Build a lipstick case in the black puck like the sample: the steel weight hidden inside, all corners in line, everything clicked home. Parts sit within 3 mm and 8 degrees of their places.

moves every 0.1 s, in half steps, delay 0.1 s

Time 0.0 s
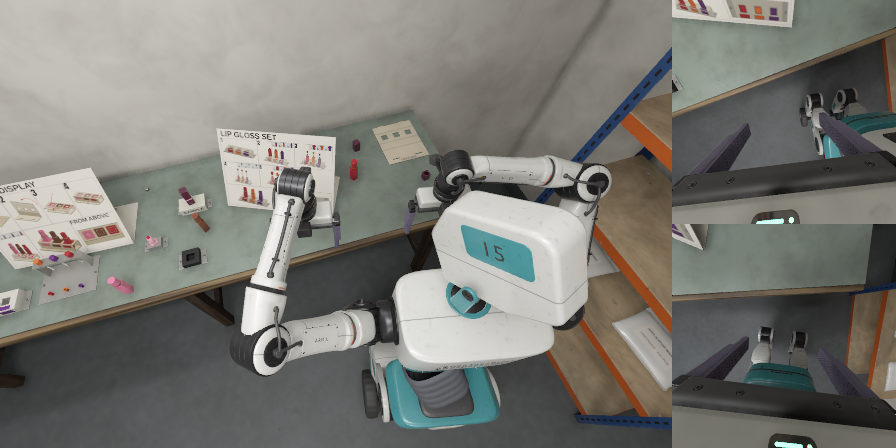C560 R560706357500600500600500507128e634652355 L475692337500600500600500508128e460648267

hold
B503500504
B509500515
B518500529
B527501543
L499502501 B535502555
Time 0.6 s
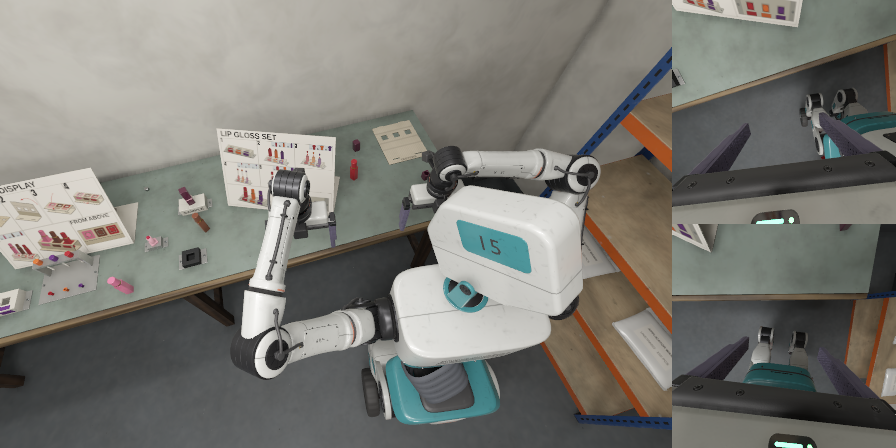C560 R555706361500600500599500513128e630652361 L471692336500600500599500514128e461648266

L497502500 B541503564
R497500500 L499500499 B544503570
B545503572
B545503571
B542502568
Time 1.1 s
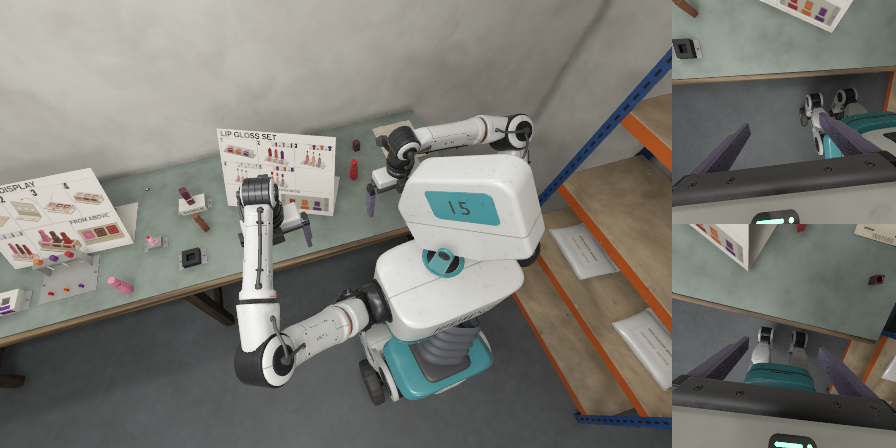C560 R530706377500600500593500538128e605652395 L456692332500600500592500538128e463648261

B538502561
B532502551
B525501539
L500500500 B516501526
B506500511
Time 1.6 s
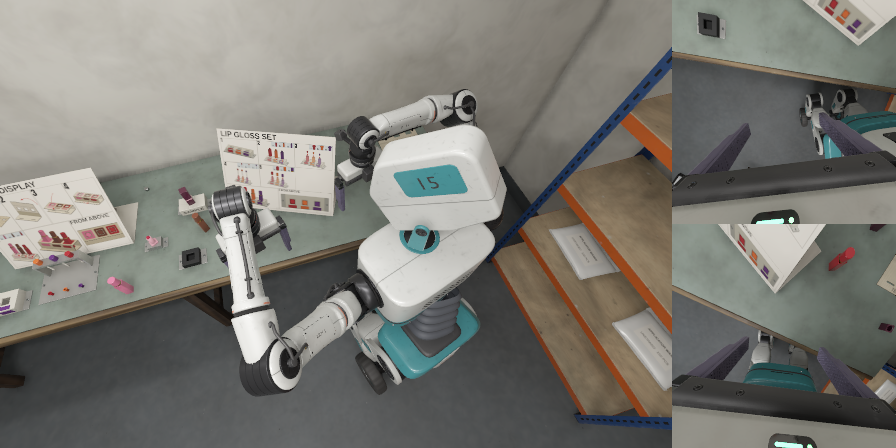C560 R509706385500600500583500555128e576652419 L444692327500600500583500555128e466648258

R503500500
hold
L500500503
hold
L500500500
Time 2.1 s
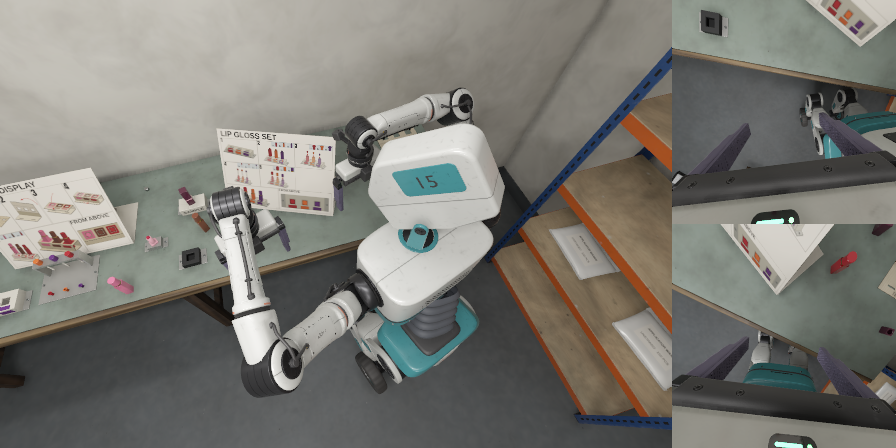C560 R509706385500600500583500556128e574652421 L444692326500600500583500556128e466648258

hold
hold
hold
R501510547501502501460
R502520593506504503460
R504526615506506503460
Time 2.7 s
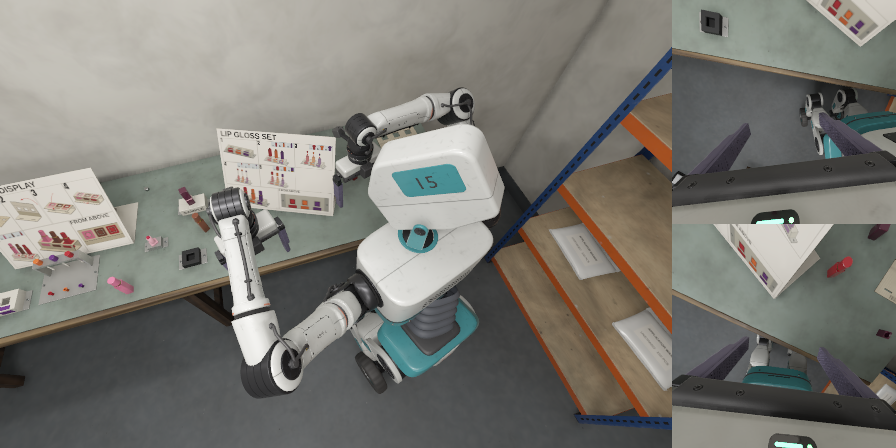C560 R509707392499600501583500555126e575653422 L444692326500600500583500556128e466648258

R502526610506506503460e534526531
R502526610506506503470e532524527
R502524610507506504500e528524526
R502524610508506503500e524526524
R502524610508504503500e518526521
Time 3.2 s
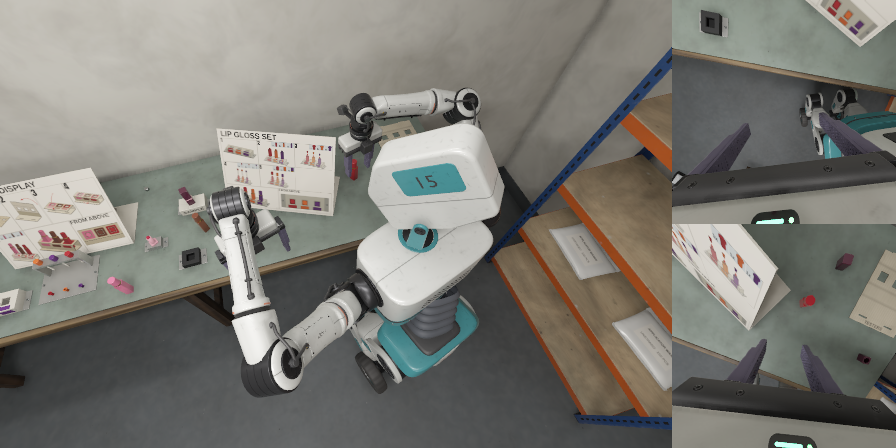C560 R509714422496600506586500550064e584661432 L444692326500600500583500556128e466648258

R502524610506504503500e515526518
R502524610507506504500e513524516
R502524610507506504500e508524514
R502524610508506503500e503524514
R502524610508506503500e497522511
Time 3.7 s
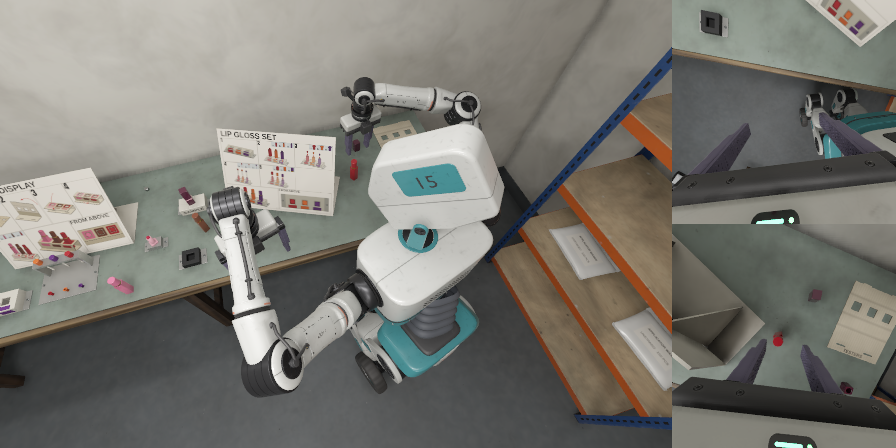C560 R510721453494599511589500546064e587668437 L444692326500600500583500556128e466648258

R502526610507506504500
R501524609507504504500
R501526606507504504500
R499542591506504503500
R500556571506504503500
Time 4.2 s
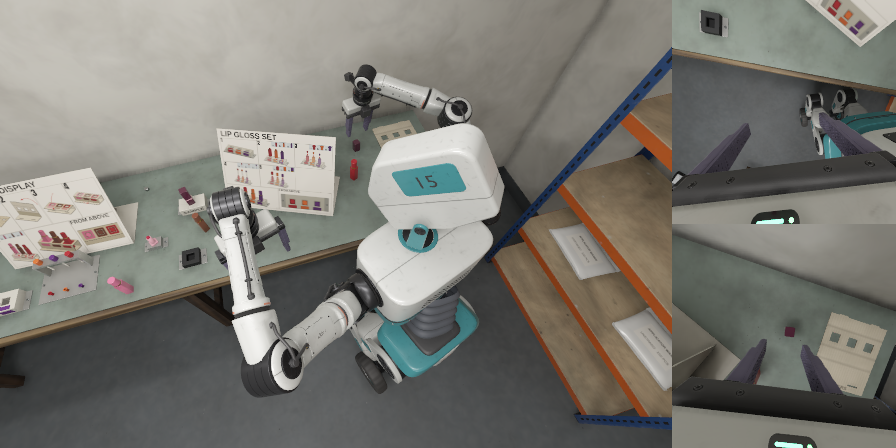C560 R511728482492598517591500542064e584675439 L444692326500600500583500556128e466648258

R498542538
R499516513
hold
hold
R500500500
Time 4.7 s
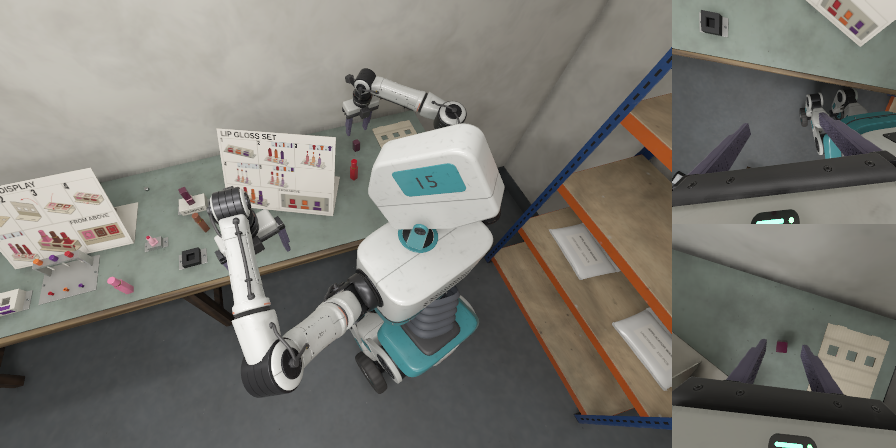C560 R511735489491598519591500541064e582680441 L444692326500600500583500556128e466648258

hold
hold
R499542496500494500484
R499580493500488500500
R500580494500490500500
R500552497500496500500
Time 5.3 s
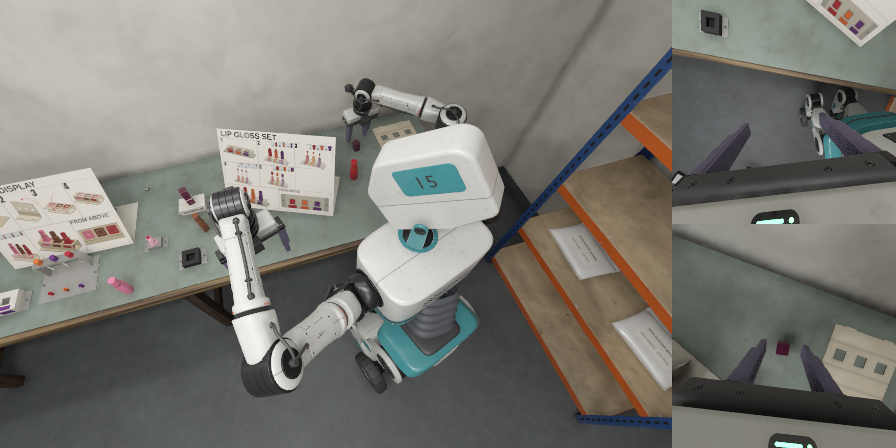C560 R511746488490598518589500546064e584684442 L444692326500600500583500556128e466648258

R499540499
R499538499
R500524500
hold
hold
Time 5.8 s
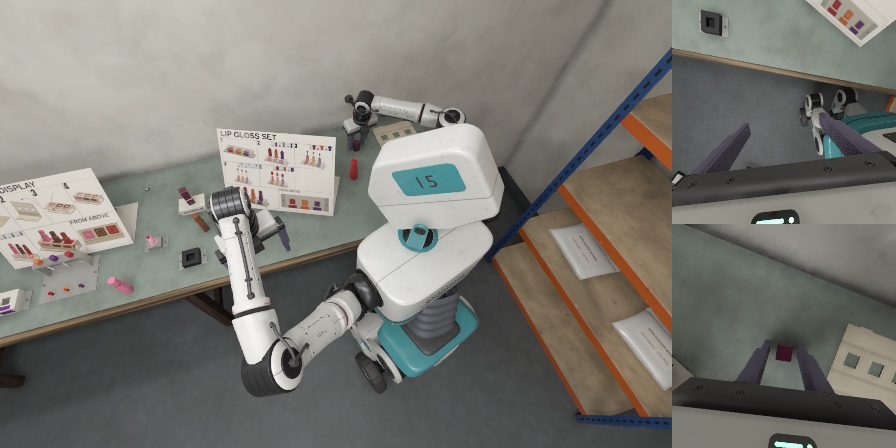C560 R510755488490598518589500546048e585688444 L444692326500600500583500556128e466648258

R500498500500500500460
R500498500500500500460
R500500500500500500473
hold
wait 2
R500478500 L524534507e475522491
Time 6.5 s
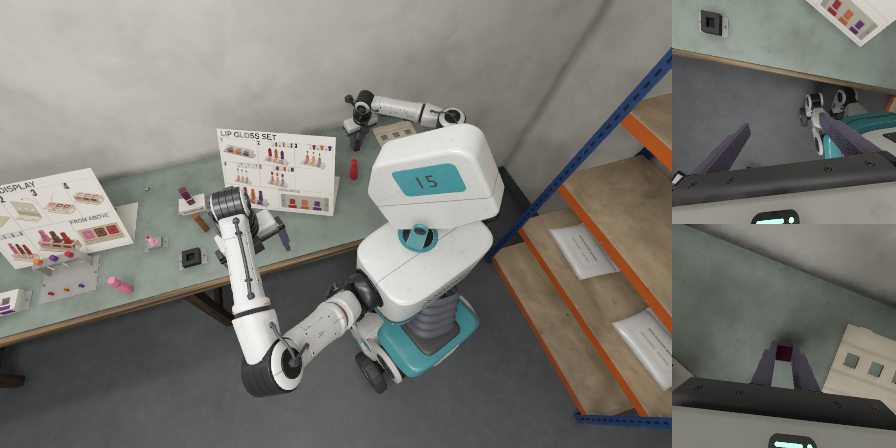C560 R510755488490598518589500546025e585688444 L444692326500600500583500556128e466648258

R504456496 L549566516e453540484
R524444473 L558578516e465534487
R548444449e566460496 L559578517
R561442437e579460492 L562576517
R558446440 L559576517e477510508
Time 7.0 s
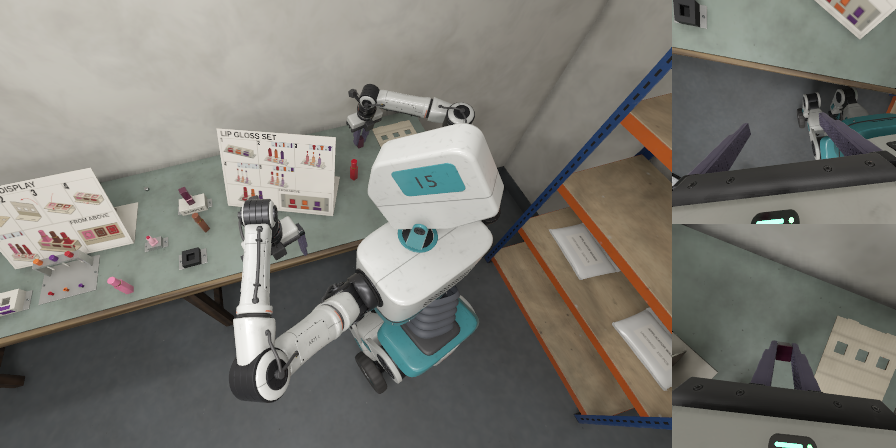C560 R516745483490598519589500546025e593682443 L456708330499600500583501556128e460653256

R536468462 L558578519e472508517
R511490486 L554574517e477500522
R503502497 L534544509e486500514
L511514503
hold
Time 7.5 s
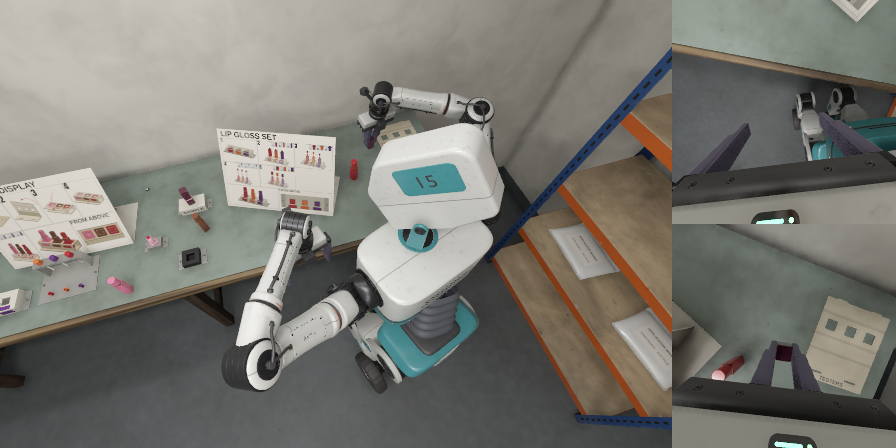C560 R524737474490598518589500546025e602678442 L469726334499600499583501556128e456653260

hold
hold
hold
B500500498
B500500494
B500500487
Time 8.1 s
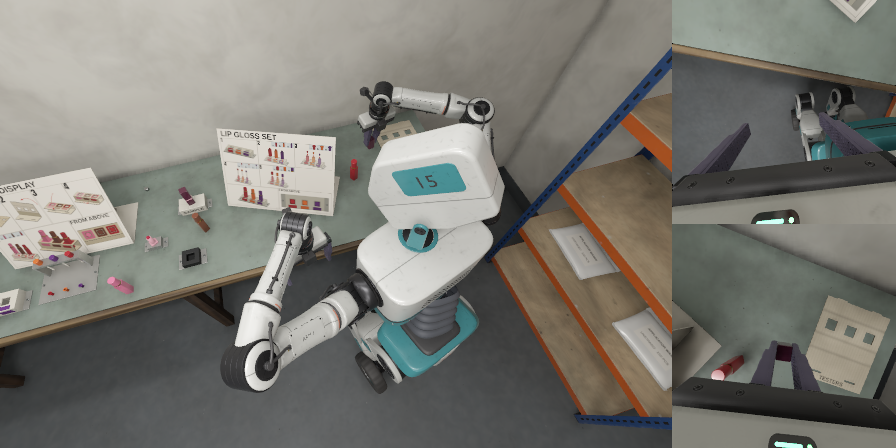C560 R524737474490598518589500546025e603678442 L470726334500600500583500556128e455654260

B500500480
L501500501 B500500473
R501500501 B500500466
B500500460
B500500454
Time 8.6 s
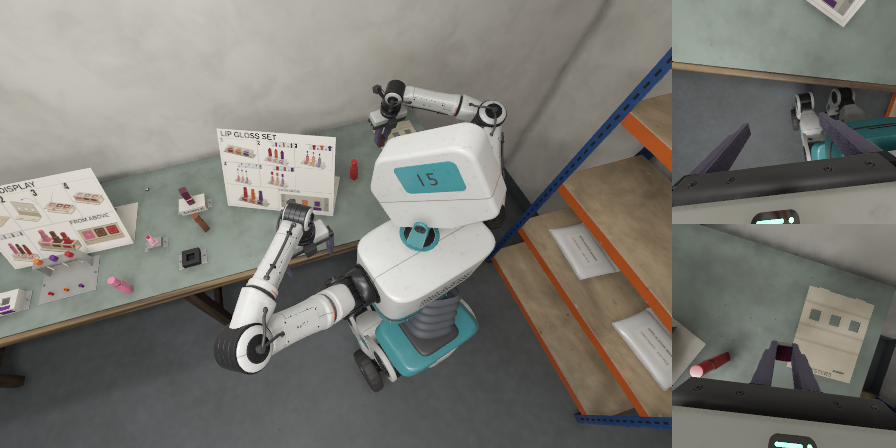C560 R537737476492598519592500539025e612678437 L471726341500600500587500549128e450654269

R501500499 B500500448
B500500442
B500500438
B500500434
B500500429
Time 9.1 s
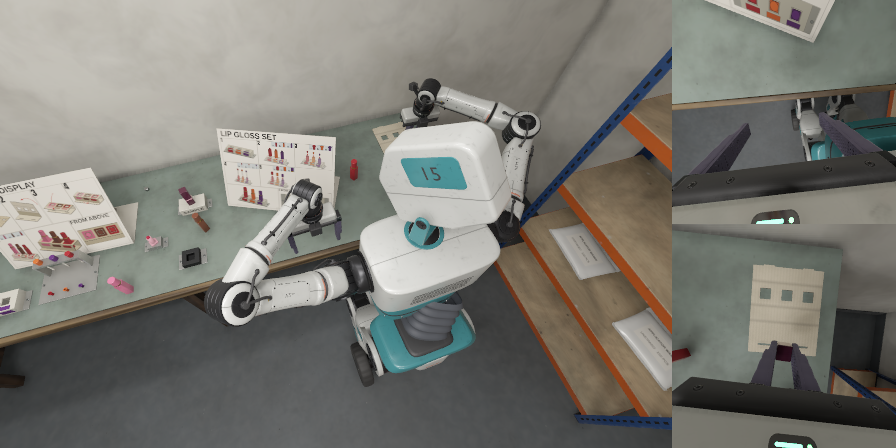C560 R568737477496598520598500519025e634678423 L476726358500600500595500530128e441654291

R501500501 L501500501 B500500425
B500500423
B500500420
B500500418
B500500417
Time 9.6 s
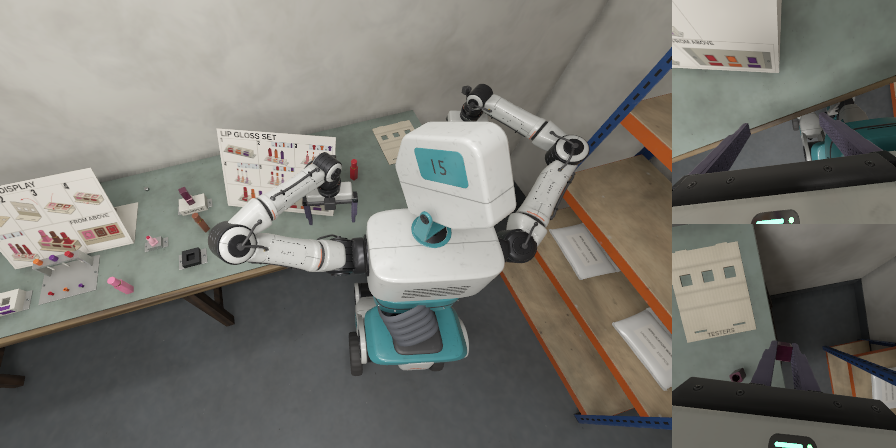C560 R611737467502598521600500491025e659678396 L489726379500600500600500502128e436653325

B500500416
B500500416
B500500416
R500500497499502499500 B500500417
B500500419
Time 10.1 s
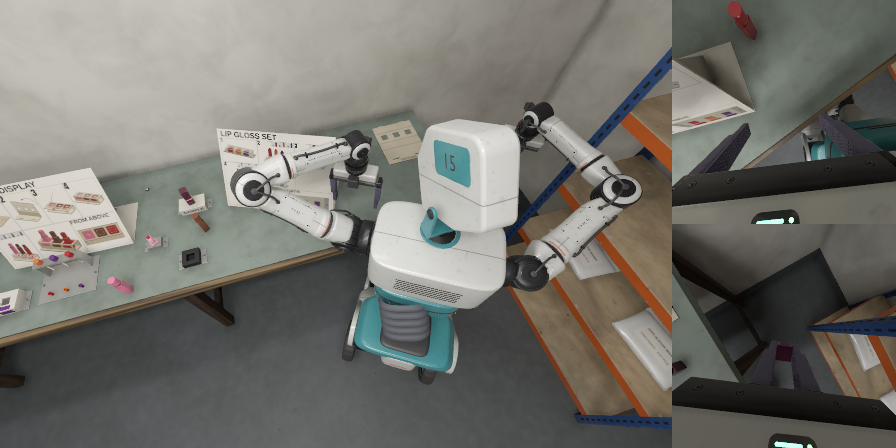C560 R652737442508598519592500460025e676678360 L509726397500600500596500471128e443653362

R500500500 B500500421
B500500423
B500500427
B500500431
B500500435
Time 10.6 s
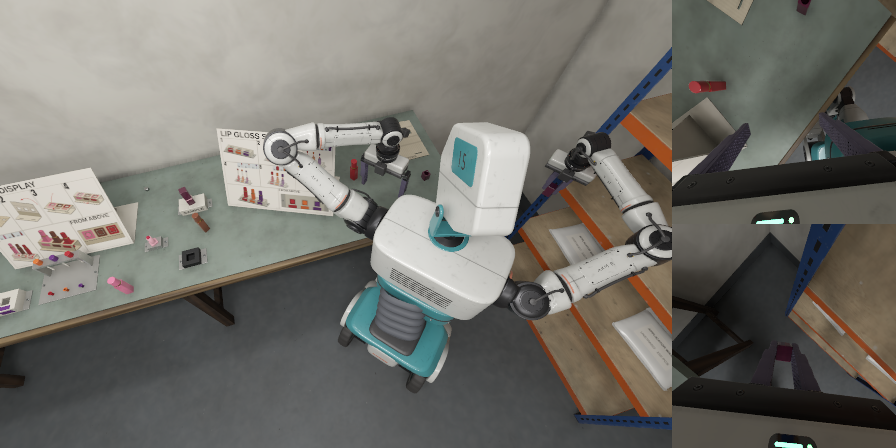C560 R682737408514598515575500434025e681678323 L532726407500600500583500444128e458653393

R499500501 B500500439
B500500444
B500500450
L499500501 B500500456
B500500462
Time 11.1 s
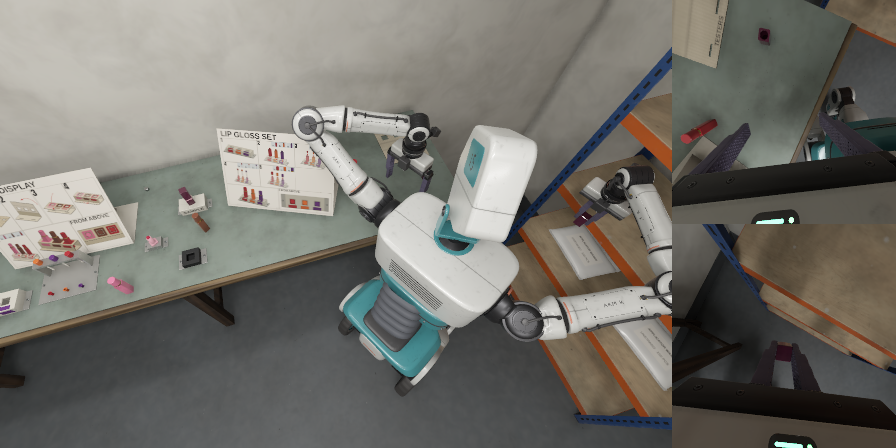C560 R697737380517598512560500420025e677678295 L550726410500600500569500428128e476653413

B500500468
R499500501500498500500 B500500475
B500500482
R500500503 L499500499 B500500489
hold
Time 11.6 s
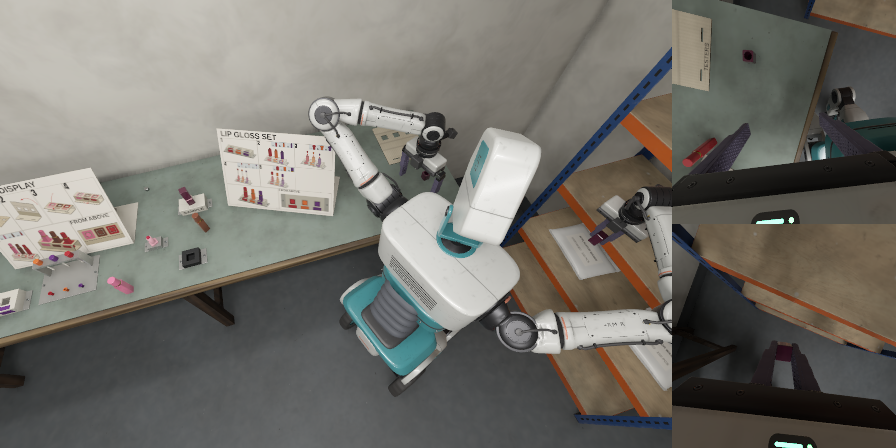C560 R702737361518598510550500413025e673678281 L561726410500600500559500420128e486653421

hold
hold
hold
hold
L520514540500506500460
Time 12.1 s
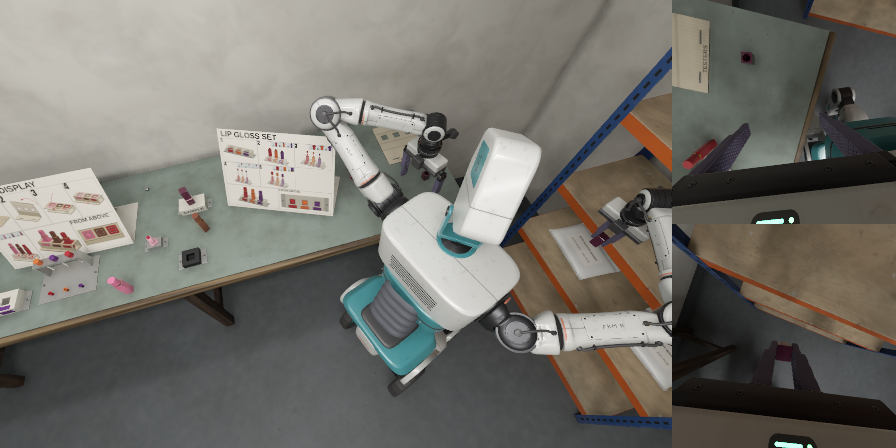C560 R703737360518598510549500413025e673678281 L561726410500600500559500419128e487654422

L541530578500510500460
L549536592500512500460
L548534594500512500500
L548534594501512499500
L546538592503512500460
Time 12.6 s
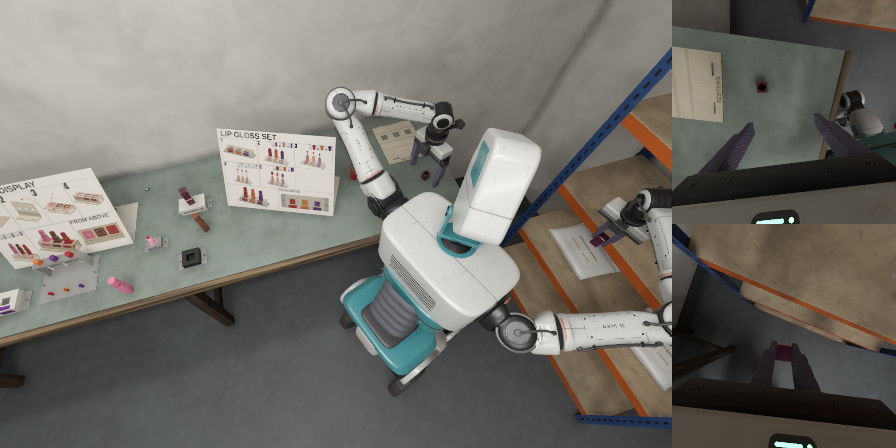C560 R703737360518598510549500413025e673678281 L571734430499600499551499414100e496655431

L541552578504512499460
L532562558503508497477
L518544533501504499500
L507516513
L501502501
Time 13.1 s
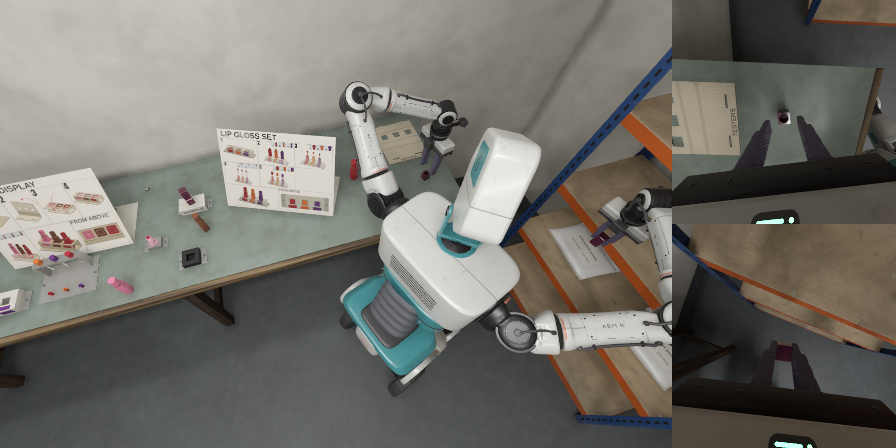C560 R703737360518598510549500413025e673678281 L579746445499600499544500410048e507658440

hold
hold
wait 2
L500518500500502500500
L500538500500504500500
L500544500
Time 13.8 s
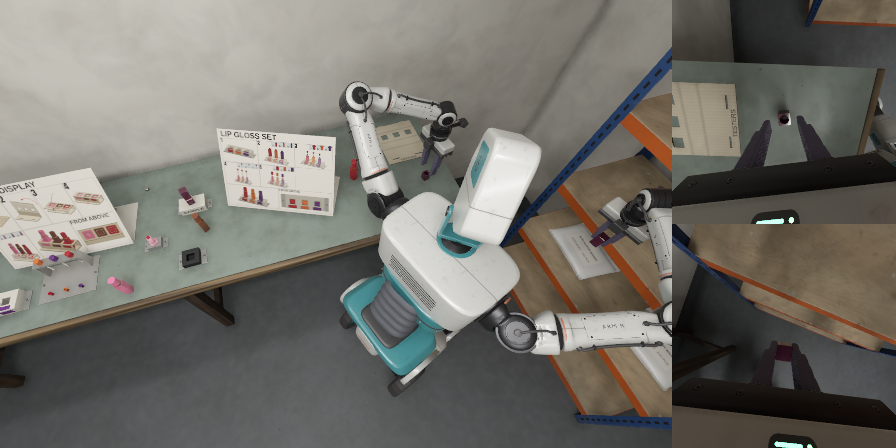C560 R703737360518598510549500413025e673678281 L579747445500600500544500410048e508659440

L500538500
L500524500
hold
hold
L500498500500500500460
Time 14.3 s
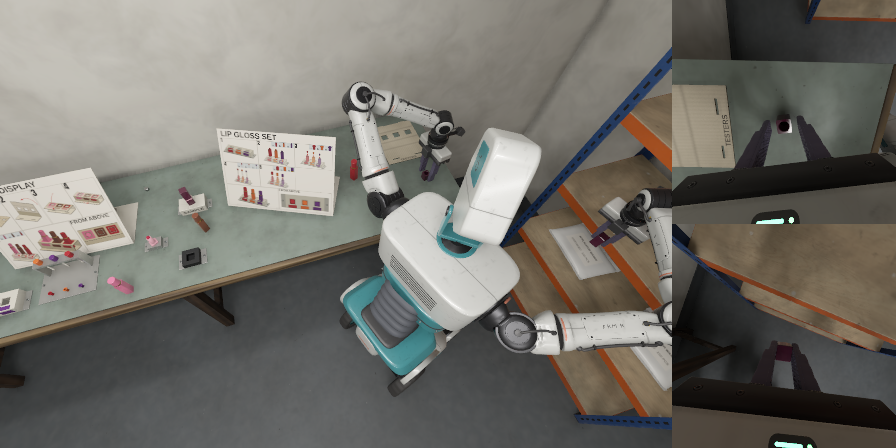C560 R703737360518598510549500413025e673678281 L579755445500600500543500410048e510661442

L500500500500500500460
L500500500500500500460
hold
L500500500500500500469
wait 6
R466488514 L500478500
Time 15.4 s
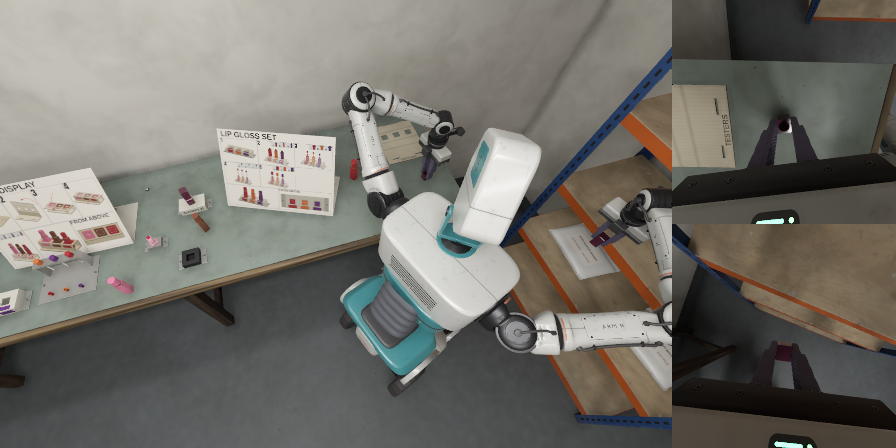C560 R703737360518598510549500413025e673678281 L579755445500600500543500410025e510661442

R432476528 L500458494500498500500
R418468533 L507458468500484500500
R418468533 L517470441500470500500
R419472532 L523476427500464500500e526466480
R419470532 L522476425499462499500e521482490
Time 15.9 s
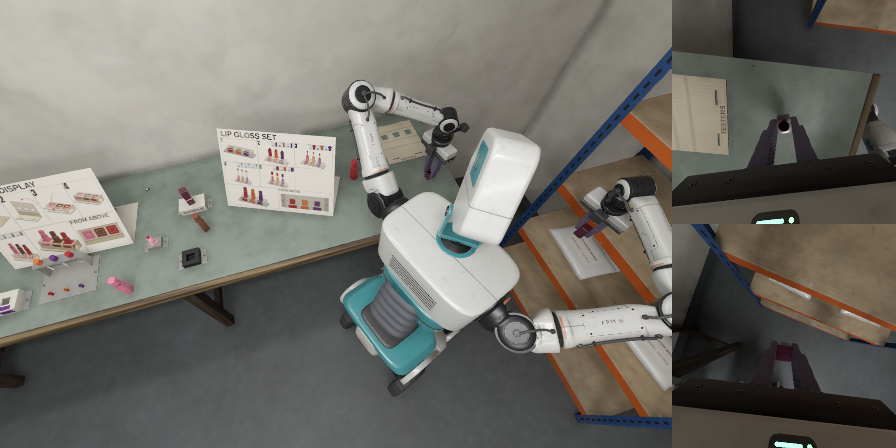C560 R687732367519598510549499413025e671673286 L581747439500600501553501415025e511655438

R419470532 L520476424499462499500e521492499
R418470533 L522474425497462500500e525494500
R418472533 L522474425497462500500e531492500
R426474531 L523474424499462499500e534490497
R453484518 L522474425499462499500e540490495
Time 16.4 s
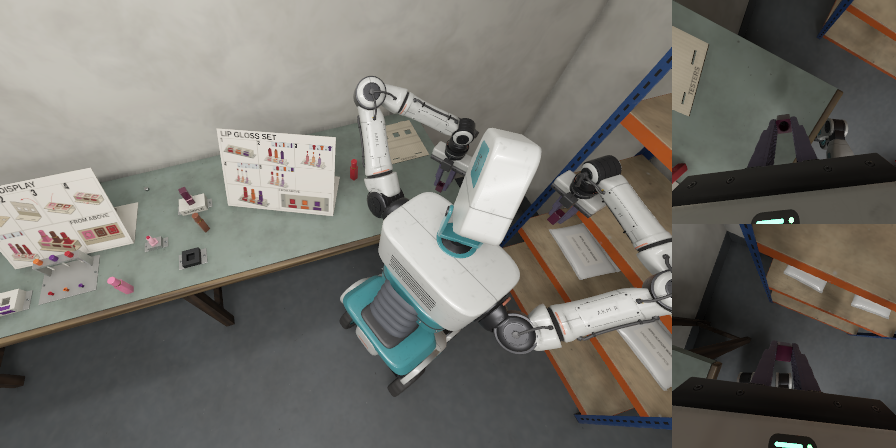C560 R665723376518598510549499413025e666666296 L587740418500600501579501439025e518651436

R486494506 L520476429497464500500e538490493
L513486456497478500500e524494496
L504496484e508500500
R499500501 L500500500499498499500
hold
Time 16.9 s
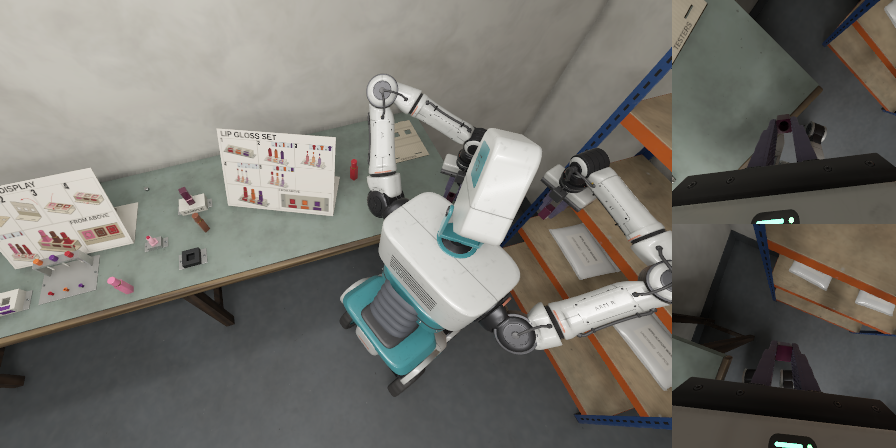C560 R659721378518598510549500413025e664664299 L591736404500600500592500460025e526648435

hold
hold
B494500495
B483500486
B471501476
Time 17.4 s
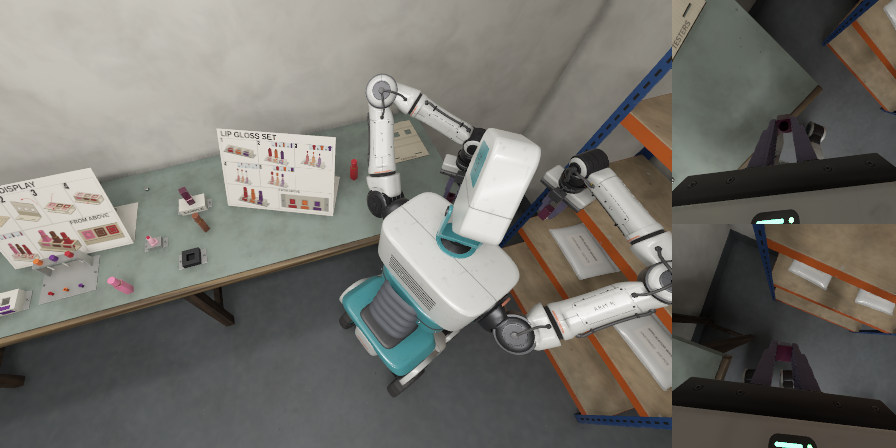C560 R658722376518598509548500413025e664664298 L591736403500600500591500459025e525648435

R499498496 L499498496 B460501467
B450502459
B443502452
B439503448
L500500500 B436503446
